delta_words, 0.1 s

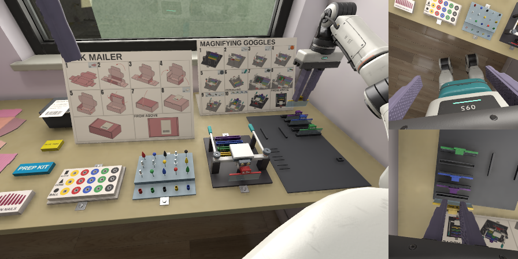R 401 322 572, 0 100 1, -100 0 -9, 24. L -151 29 96, 0 100 0, 84 0 55, 128. Base. Head -33 40. Camera 415, 0 64 77, 100 0 0

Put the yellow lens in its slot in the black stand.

R left 17 up 32 near 14 tipaway 0 close 23 L right 0 B500500500 E500500
